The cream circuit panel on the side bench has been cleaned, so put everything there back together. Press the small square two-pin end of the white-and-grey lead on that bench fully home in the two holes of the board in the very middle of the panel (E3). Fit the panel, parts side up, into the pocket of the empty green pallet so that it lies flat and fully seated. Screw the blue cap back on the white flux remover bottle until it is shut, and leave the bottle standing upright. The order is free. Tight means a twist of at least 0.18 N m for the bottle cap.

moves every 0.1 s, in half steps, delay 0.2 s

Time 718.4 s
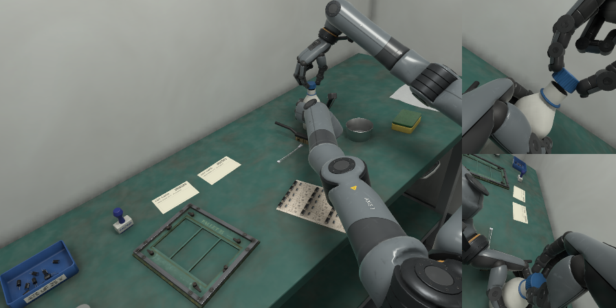C536 R550631517500600500401500486022t517527623i525564624m506567624r486543557e615613452 L554657523548528583587500450023t516477621i525437623m506439624r485427621e543625386

R500516500t503527490m500483493
R502518501t503530488i499488496m500482491
R501518503t503533486i499485495m500480490
R501516503t504534486i499484495m500479490
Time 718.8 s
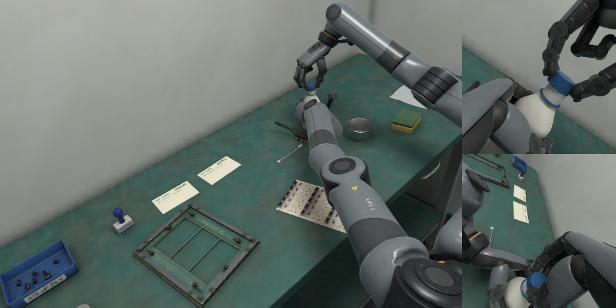C536 R549632516499600501401500486021t518528623i525565624m506567624r486543557e616615452 L554657523548527584587500450023t516477621i525437623m506439624r485427621e543625386

hold
hold
R503508504
R503502504 Lt505468491i499518495r500506499
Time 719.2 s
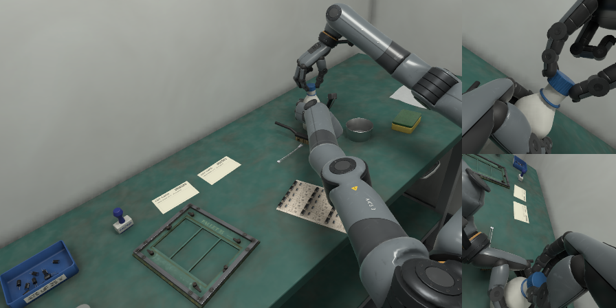C536 R549632516500600501401500486021t518528623i525564624m506567624r486543557e616615452 L554657523548527583587500450023t516477621i525437623m506439624r485427621e543625386

R502496501
R500492500
hold
Rt502529489i499488496m500482492r500500499
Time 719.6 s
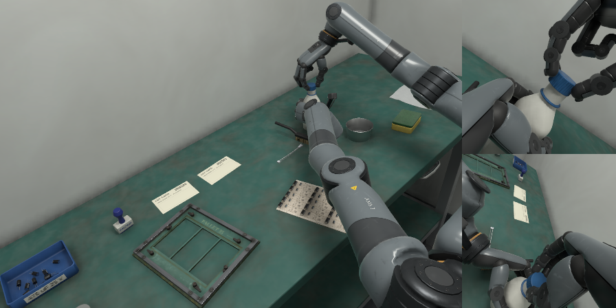C536 R550631517500600500401500486021t518528623i525564624m506567624r486543557e615614452 L554657523548528583587500450023t517478622i525436623m506439624r485427621e543625386

R501498498t502524492i499491497m500484494
hold
hold
R500502500
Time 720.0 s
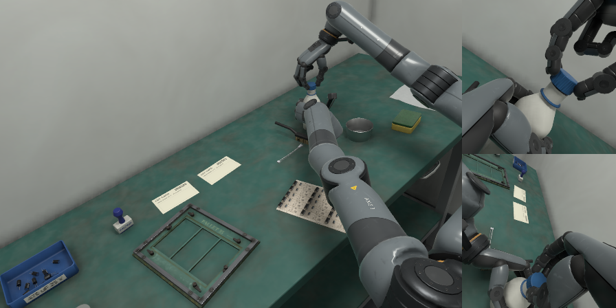C536 R550631517500600500401500486022t517527623i525564624m506567624r486543556e615614452 L554657523548528583587500450023t517477622i525436623m506439624r485427621e543625386

R501506498
R501510498
R502510501
R502512501t502527491i499490497m500484493r500500501
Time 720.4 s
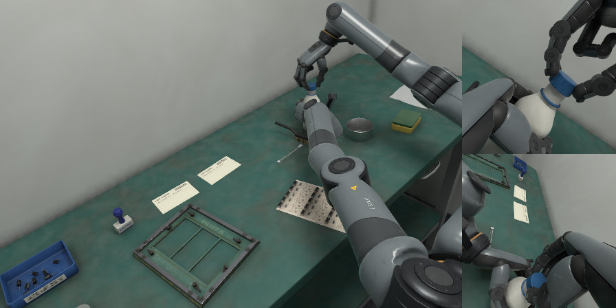C536 R550632516500600500401500486022t518527623i525564624m506567624r486543556e616615452 L554657523548528583587500450023t517478622i525436623m506439624r485427621e543625386

R500512500t502530488i499488496m500482492
R500504500t501525491i500491497m500484493
hold
hold
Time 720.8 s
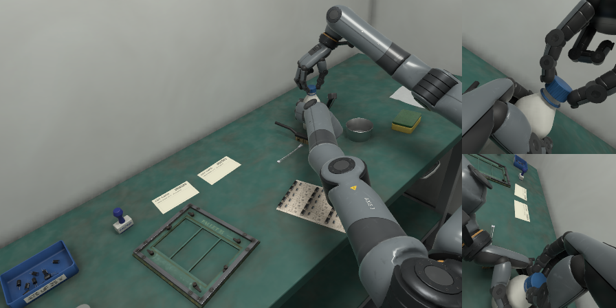C536 R550634517500600500401500486022t517527623i525564624m506567624r486543556e616616452 L554657523548528583587500450023t517478622i525436623m506439624r485427621e542625386

hold
hold
R499498497
hold
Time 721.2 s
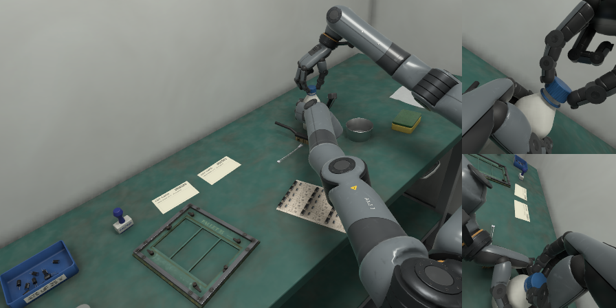C536 R550634517500600500401500486022t517527623i525564624m506567624r486543557e616616452 L554657523548528583587500450023t517478622i525436623m506439624r485427621e543625386

hold
R500500500500532500500t504530489i499489497m500482492
R498500499500564500500t505535485i499486495m500479490
R501500498500578500500t504532487i499488496m500481491
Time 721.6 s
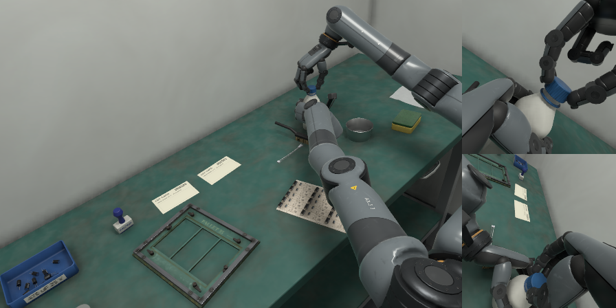C536 R550634517500600500400500496022t516527623i525564624m506567624r486543557e619620453 L553657523548527583587500450023t517478622i525436623m506439624r485427621e543625386

R500500500502582501500t505535485i499486495m500479490
R497500501502586501500 L498500499500500500500
R497500501500586500500
R500500500500588500500
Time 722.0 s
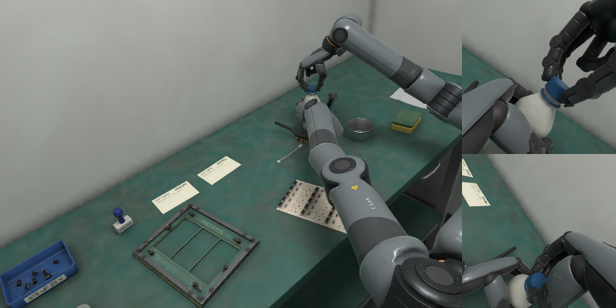C536 R550634517500600500421500561021t517528623i525564624m506567624r486543557e630630453 L554657523548528583587500450023t517478622i525436623m506439624r485427621e543625386

R500500500503588499500
R500500500503586499500e469492500
R500500500500586500500
R502498501500588500500 Lt506467491r500506498
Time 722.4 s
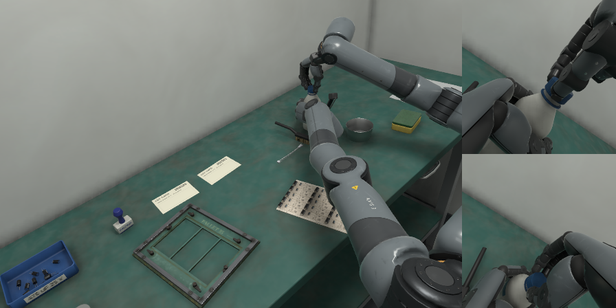C536 R550635517500600500467500595021t517528623i525564624m506568624r486543557e626630453 L554657523548528583587501450023t516478622i525437623m506439624r485427621e543625386

R502498501501588498500
R502498501502586496500
R503498499501586498500
R502498496501580498500e421452474
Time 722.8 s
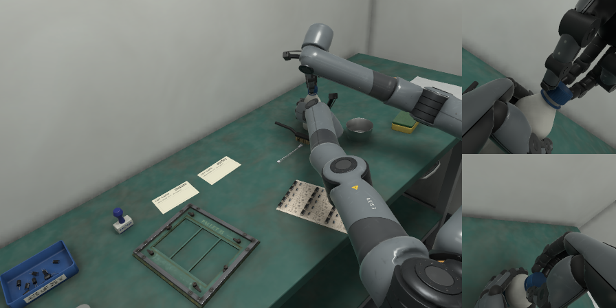C536 R550635518499600500532500595021t517528623i525564624m506568624r486543557e612626450 L554657524548527584587501450024t516479622i525437623m506439624r485427620e543625386

R502498496499570497500e438432476
R504498497499562497500e437426464
R506494496501540498500 Lt507466490i499516495
hold
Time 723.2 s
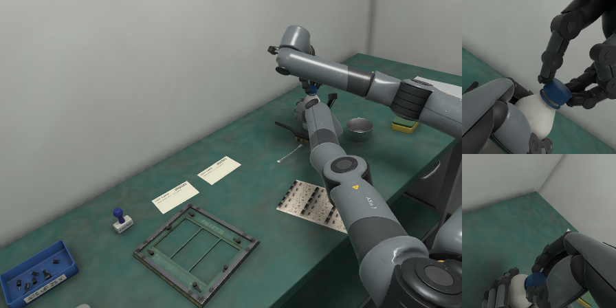C536 R550635518500600500577500564021t518528623i525565624m506567624r486543557e596614444 L554657524548527584587501450023t516479622i525438623m506440624r485427620e544625386

R504498497498502499500
hold
hold
Rt502528490i499488496m500482492
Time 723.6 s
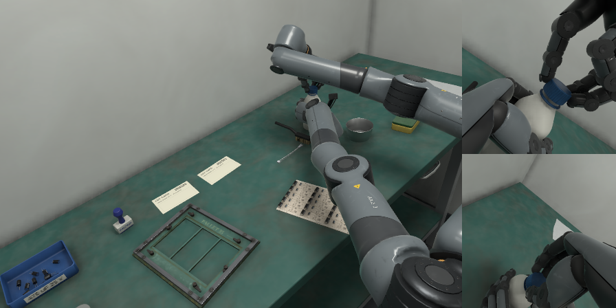C536 R550635518500600500581500559021t518528623i525565624m506567624r486543557e594612442 L554657524548527584587501450023t516479622i525438623m506440624r485427620e545625386

R502496496t500511497i500495499m500493498
Rt500499500i500501500m500501500
Rt500499500i500501500
Rt500499500i500502500m500502500
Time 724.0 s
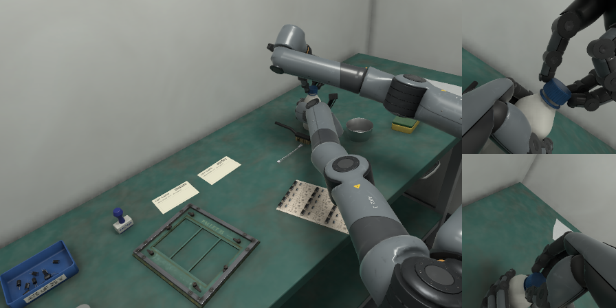C536 R550635518500600501581500559024t519527623i525566624m506568625r486543557e594612442 L554657524548527584587501450023t517479622i525438623m506440624r485427620e544625386

Rt499499500i500502500m500502500
Rt499495500i500504500m500505500r500500501
Rt498491500i501509500m500508500r500499505
Rt498491500i501509500m500505500r500497507
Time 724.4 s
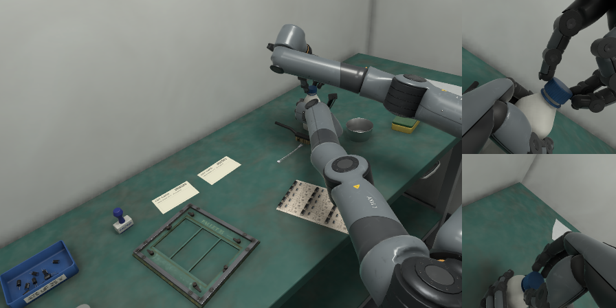C536 R550635518500600500581500559032t519522624i526570625m506572625r486543557e594612442 L553657524547527584587501451023t518478622i525437623m506440624r485428620e544625386

Rt498495500i500505500m500503500r500498507
Rt499499500r500499505
Rt500501500r500500503
hold
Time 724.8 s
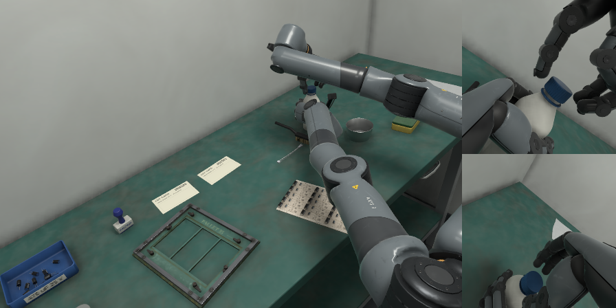C536 R550635518500600500581500559044t517516624i526577625m506576625r487541565e594612442 L553657524548527583587500450023t518478622i525437623m506440624r485428620e543625386

R495500502t500501500r500500501
R489500504500498500500 Lt503467490r500505499
R491500500500484500500
R496500498500468500500
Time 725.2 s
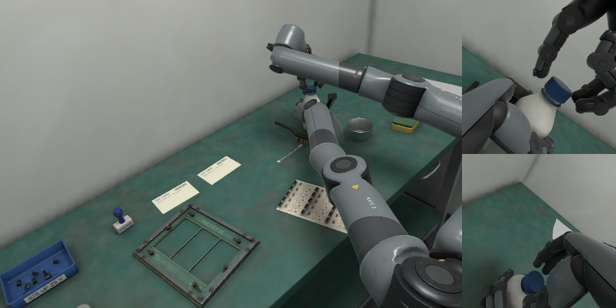C536 R549635518500600500580500560043t517517624i526577625m506577625r487541566e591610440 L553657524548528583587500450023t518478622i525437623m506440624r485428620e543625386

R504500502500462500500
R503500499499460502500
R499500497499452502500
R499500497500430500500
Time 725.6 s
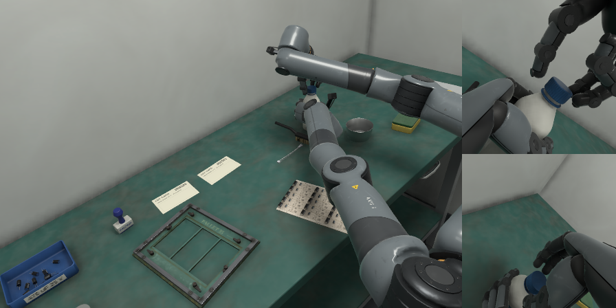C536 R549635518500600500561500579043t517517624i526577625m506577625r487541566e604616448 L554657524548528583587500450023t517478622i525437623m506440624r485428620e543625386

R500500496497412501500
R502500496497406501500
R502500496497402501500
R502500496497402501500
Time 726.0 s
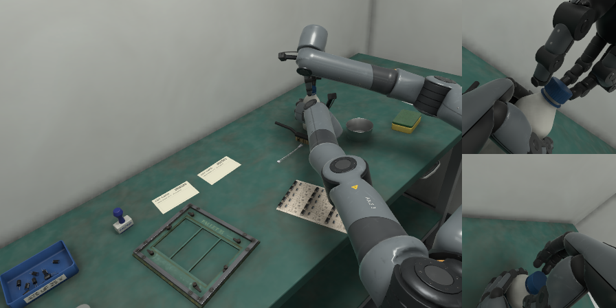C536 R548635517501600500504500600043t517517624i526577625m506577625r487541566e622622453 L554657523548528583587500450022t517478622i525437623m506440624r485428620e543625386

R502500496497404501500
R504500497497404501500
R503500499498404504500
R504500500496402503500
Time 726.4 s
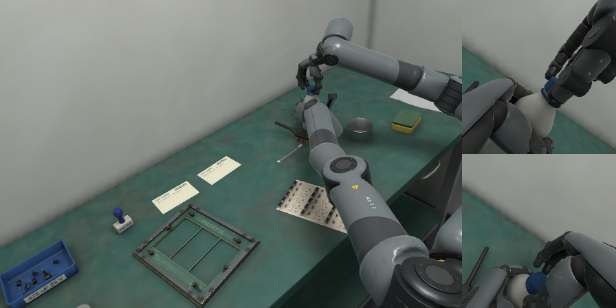C536 R549635516502600500435501576043t517517624i526577625m506577625r487541566e634624454 L554657523548528583587500450023t517478622i525437623m506440624r485428620e543625386

R504498500497404501500
R500498500497410501500
R500498500499418502500
R501500498499446502500
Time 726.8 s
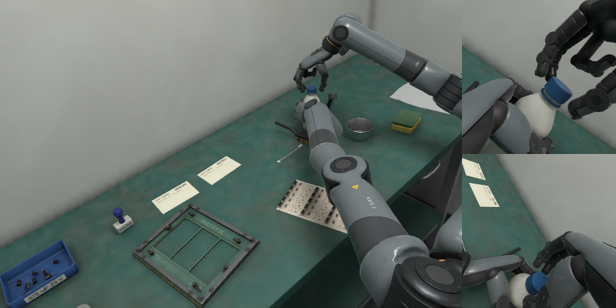C536 R550635516501600500401501515043t517517624i526577625m506577625r487541566e628620454 L554657523548528583587500450023t517478622i525437623m506440624r485428620e543625386

hold
hold
hold
R500498500
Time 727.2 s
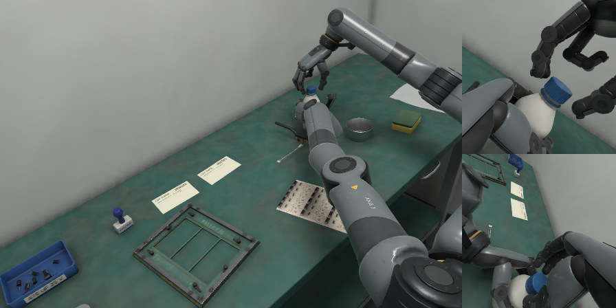C536 R550635516500600500400500491043t517517624i526577625m506577625r487541566e621616453 L553657523548527583587500450022t517478622i525437623m506440624r485428620e543625386

Rt500502500i500498500m500497500
Rt500505500i500495500m500495500
Rm500495500
Rt500505500i500495500m500495500
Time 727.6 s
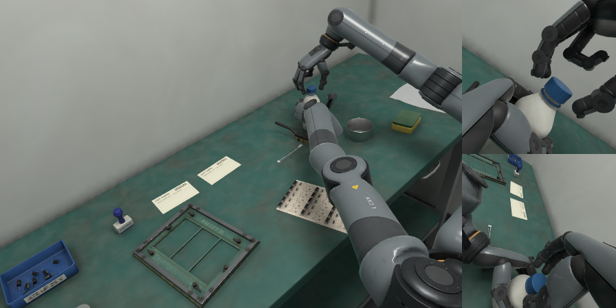C536 R550635516500600500400500491039t517519624i526575625m506574625r487541566e621616453 L553657523548527583587500450022t517478622i525437623m506440624r485428620e543625386

R500500500t500504500i500495500m500495500
Rt500504500i500495500m500495500
Rt500504500i500495500m500495500
Rt500504500i500495500m500500499
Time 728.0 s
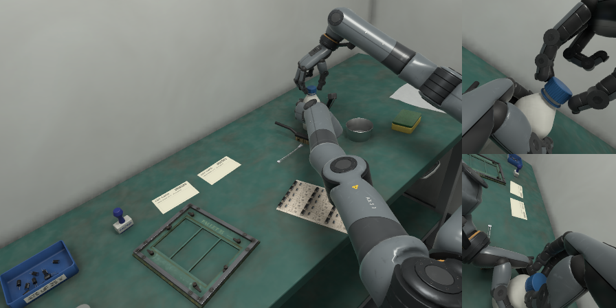C536 R550635516500600500400500491028t517524624i525568625m506568625r487541566e621616453 L554657523548528583587500450023t517478622i525437623m506440624r485428620e543625386

Rt500499500i500495500m500501499 Lt503468491i499515496r500506498
Ri500495500
Rt500502500i500499500m500499500
Rt501513497i500495498m500494498r500500499
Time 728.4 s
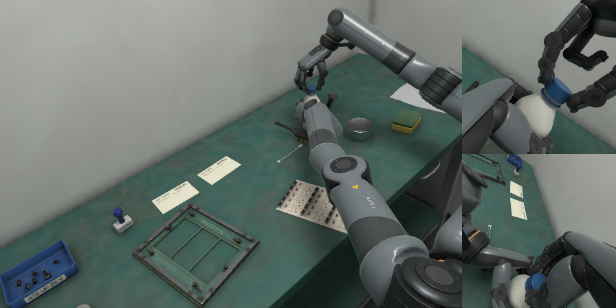C536 R550635516500600500400500491026t517524624i525564625m506569624r487541566e621616453 L554657523548528583587500450023t517478622i525437623m506440624r485428620e543625386

Rt501521494i499492497m500491497r500500497
Rt501521494i499491497m500491497
R500498500500504500500t501523493i499489496m500489496r500500497
R498498499501534498500t502525491i499487495m500487495r500500497
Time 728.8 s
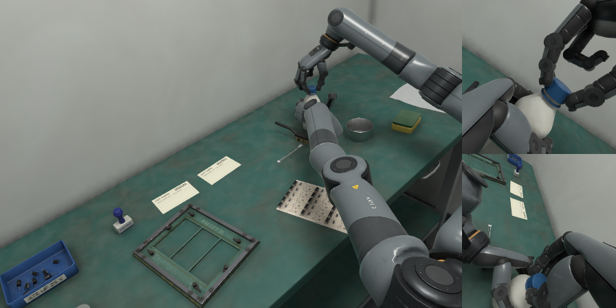C536 R550635516500600500400500492021t517527623i525563624m506568624r487541564e621616453 L554657524548528583587500450023t517478622i525437623m506440624r485428619e543625386

R498498499501568498500t502526491 L501500498i499517495r500505499
R498498499502586501500t503529490i499487496m500485495r500500497
R496500500502588501500t504532488i499485495m500483494r500500497
R494500499502588501500t505535485i499483494m500482493
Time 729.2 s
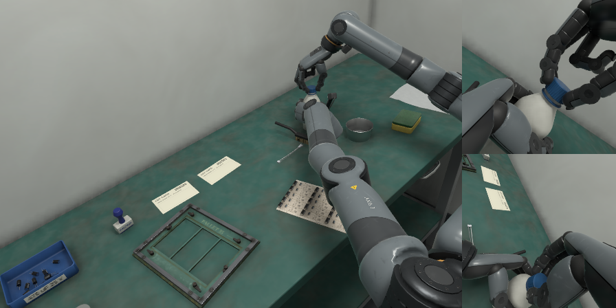C536 R550635516501600500406501534020t516528623i525562624m506568624r487541561e632622454 L554657523548528583587500450023t517478622i525436623m506441623r485428619e543625386

R496500500502590501500t506536484m500481491r500501497
R496498500502590501500
R496498503500588500500
R496498503500588500500m500480491r500501499e452488498
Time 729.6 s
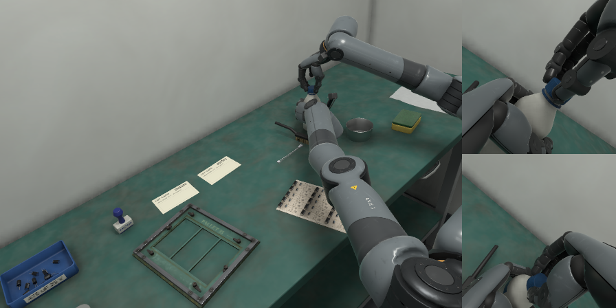C536 R549635516500600500448500586019t516529623i525561624m506568625r487541557e633625454 L554657523548528583587500450023t517478622i525437623m506441623r485428620e543625386

R497498501503590499500
R499496502501590498500
R499496502501586498500
R500496500501568498500
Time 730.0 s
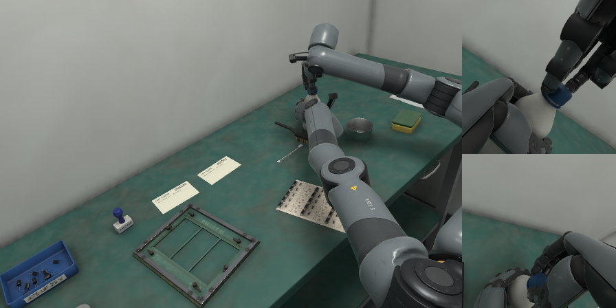C536 R548635518500600500521501598019t515530623i525561624m506569625r486542556e620622453 L554657523548528583587500450022t516478622i525437623m506441623r485428620e542625386

R501496498501550498500t508533486m500478490
R504496497501540498500
R503496499500538500500
R501496498498538499500 Lt507468491r499506498
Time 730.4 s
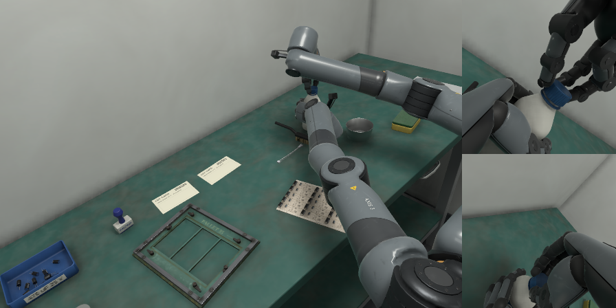C536 R548635518500600501552500585018t513530622i525559624m506570625r486542556e607619449 L554657523548527583586501450022t514478622i525437623m506441624r485427620e542625386

R502494496498536499500
R500494496500524500500t510533486i499488495m500476490
Rt510534485i499486495m500474489
R504496496498504499500 Lt509468491i499514496r499506498
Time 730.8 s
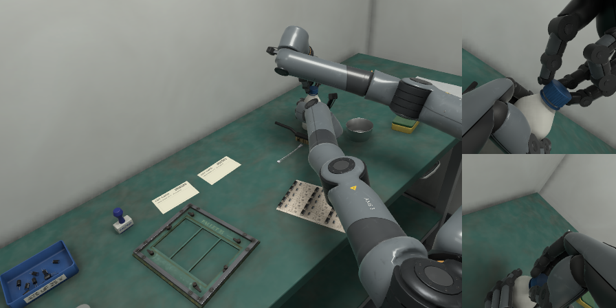C536 R548635519500600501570500571015t515532622i524556623m506570625r486542556e598616445 L554657523548527583586501449022t514478621i525438623m506441624r485427620e542625386

Rt501528486i499492497m500478491 Lr499507498
Rt500521490i499491496m500486494 Li500510497r499507499
Rt500507497i500495498m500498499 Lr499507499
Rt500497500i500499499m500504501 Lr499507499
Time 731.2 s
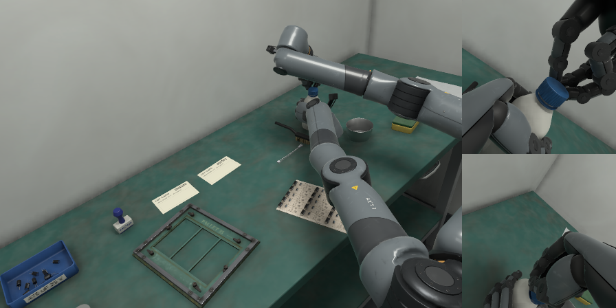C536 R548635519499600501572500570000t521543620i524553622m506561623r486542556e597615445 L554657524548527584587502450019t516477621i525441622m506442623r485427619e543625386

Ri500500499m500505500 Lr499507498
Rt499496500i500500499m500504500 Lr499506498
Rt498496500i500501499m500504500 Lr499506498
Rt497491502i500505501m500505501r500500501 Lr499506499
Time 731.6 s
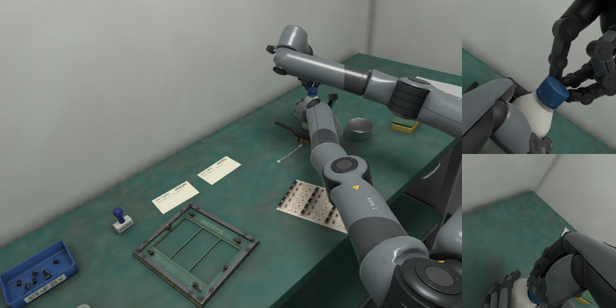C536 R549635519500600501572499569003t524541620i524555622m506566624r486542556e597615445 L554657524547527584587502451019t517477622i525440622m506442623r485427619e544625386

Rt493480503i501515502m500510500r500499505 Lr499506499
Rt490470503i502519502m500512500r500497506 Lt505469491r499506499
Rt488467503i501516502m500508500r500498507 Lr499506498
Rt489472500i501510501m500503500r500499505 Lr499506498
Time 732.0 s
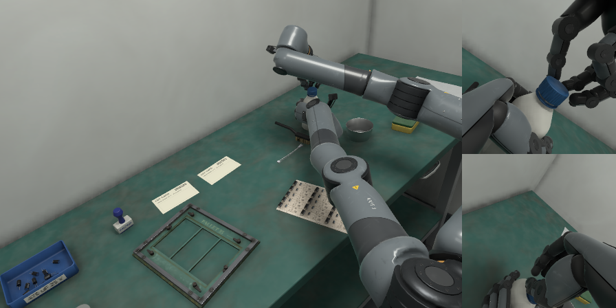C536 R549635518500600501572499569027t523529622i525568624m506575624r487541560e597615445 L554657524547527584587501451019t517477622i525440622m506442623r485427619e543625386

Rt498495500r500500504 Li499514496m500507497r499505499
Rt502507500m500499500
R504498500t504511501
R508496502500496500500 Li499514496r499505499
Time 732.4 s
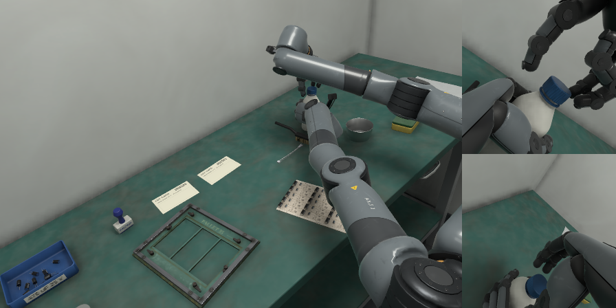C536 R549635518500600500572500570053t514509623i526577625m506579624r487540566e597615445 L554657523548527584587500450018t518475621i525439623m506442623r485430619e543626386

R506498501498464499500
R502500501498428499500
R503500499499410502500
R502500496497404501500e601526526
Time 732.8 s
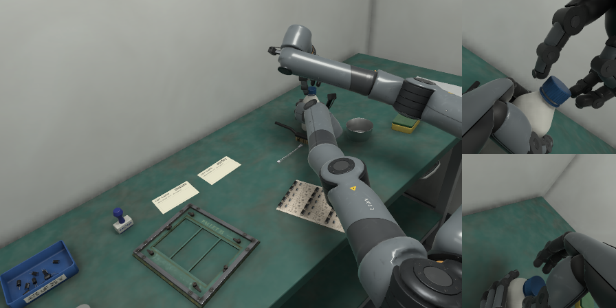C536 R549635519501600500550500587046t517515624i526578625m506578624r487540566e608620450 L553657523548527583587500450018t518476622i525439623m506442623r485430619e542626386

R499500497497402501500
R497500496497404501500 Lt503471492i499514496r499505499
R499500497499436502500
R500498500501476503500
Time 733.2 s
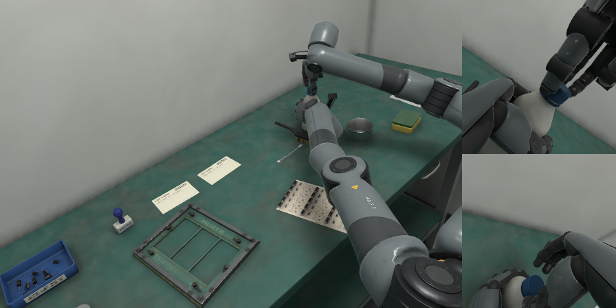C536 R550635518501600500474500597046t517515624i526578625m506578624r487540566e627624454 L554657523548527583587500450019t518476622i525439623m506442623r485430619e543625386

hold
hold
R500498491i500498500m500499500
R502500487t500504500i500495500m500495500
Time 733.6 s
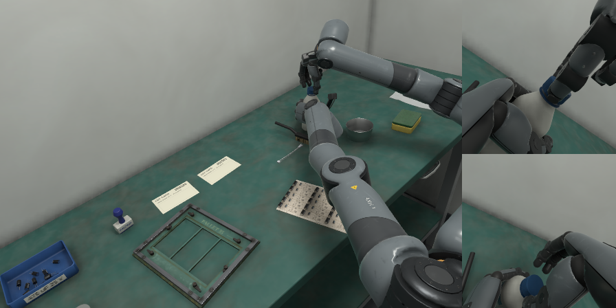C536 R549635518500600501469500595046t517515624i526578625m506578624r487540566e629625454 L553657523548527583587500450019t518476622i525439623m506442623r485430619e543625386

R503500490
Rt500504500i500495500m500495500
R500500500498500499500t500504500i500495500m500495500
R500500500t500504500i500495500m500495500
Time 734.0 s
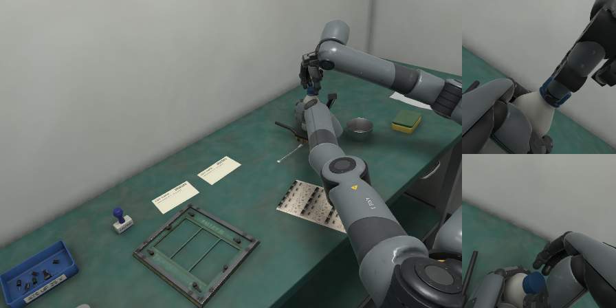C536 R550635516500600500469500595036t517519624i526572625m506572624r487540566e630626454 L554657523548527583587500450019t518476622i525439623m506442623r485430619e543625386

Rt500504500i500495500m500495500 Lt503470491i499514496m500506498r499505499
Rt500504500i500495500m500495500 Li499514496r499505499
Rt500504500i500495500m500495500 Li499514496r499505499
Rt500501500i500499500m500499500 Li499514496r499505499
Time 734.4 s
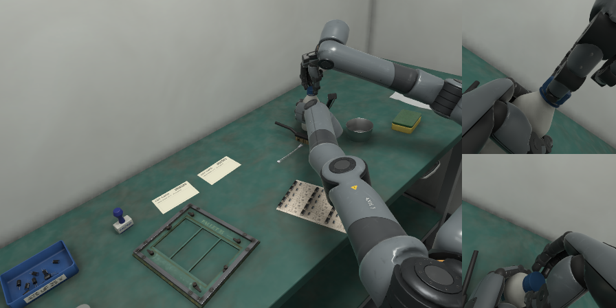C536 R550635516500600500469500595028t517523624i525567625m506567625r487540566e630625454 L554657523548527583587500450019t517476622i525439623m506442623r485430619e543625386

Rt501514497i499493498m500494498r500500499 Li499514496r499505498
Rt503528491i499487496m500488495r500500497 Li499514496r499506498
Rt504538484i498481493m500483492 Li499514496r499505498
Rt504536485m500483492r500500497 Lr499505499
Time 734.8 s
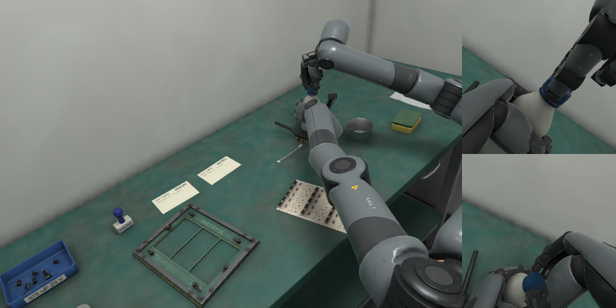C536 R550635516500600500469500595023t517526623i525565625m506566625r487540564e630625454 L554657523548527583587500450019t517475622i525439623m506442623r485430619e543625386

Rt504536485i498480493m500480491r500500497 Lr499505499
Lr499505499
Rr500500497 Lr499505499
R500498500500508500500r500500497 Lr499505499
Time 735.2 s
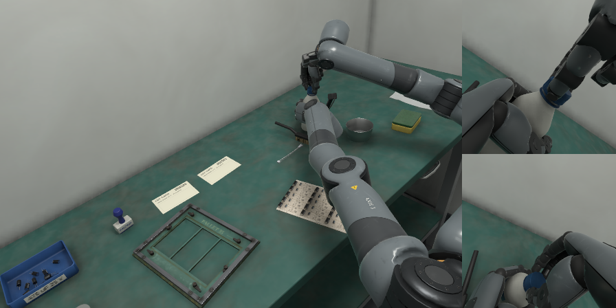C536 R550635516500600500469500595022t517527623i525564625m506566624r487540561e630625454 L554657523548527583587500450018t517475622i525439623m506442623r485430619e543625386

R500498500502518501500 Lr499505499
R501498498502522501500 Lr499505499
R501498498500522500500r500501498 Lr499505499
R500498500500520500500 Li499514496r499505499
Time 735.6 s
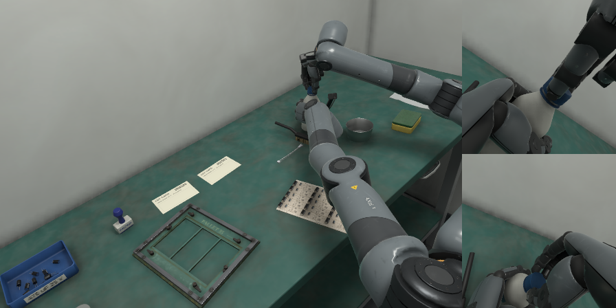C536 R550635516500600500479500598022t515526623i525564625m506566625r487540559e628625454 L554657523548528583587500450018t516475622i525439623m506442623r485430619e543625386

R500498500501520498500 Li499514496r499505499
Rt509537484r500502499 Li499514496r499505499
R501498498500506500500 Li499514496r499505499
Li499514496r499505499
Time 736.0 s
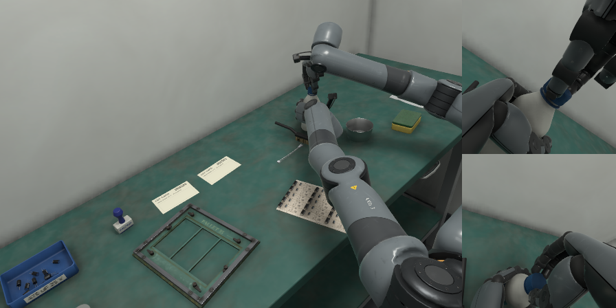C536 R549635516500600500492500600022t512527623i525563624m506567625r487541557e625625454 L554657523548528583587500450018t516475622i525439623m506442623r485430619e543625386

Rt511537484m500479490 Li499514496r499505499
Li499514496r499505499
R502498501500508500500 Li499514496r499505499
R503498499500516500500t512537484 Li499514496r499505499
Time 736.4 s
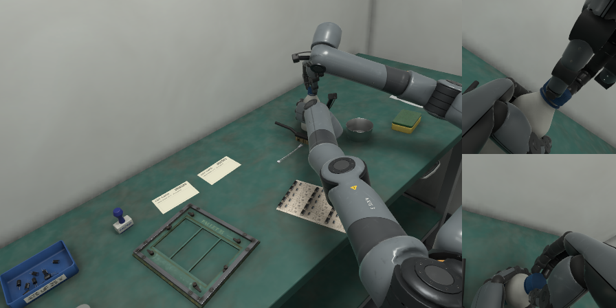C536 R550635516500600500492500600022t513527623i525563624m506567625r486543556e625625454 L554657523548528583586500450018t516475622i525439623m506442623r485430619e542625386

R503498499501520498500e489490499 Li499514496r499505499
R503498499501520498500 Li499514496r499505499
Lt506471492i499514496r499505499
Li499514496r499505499
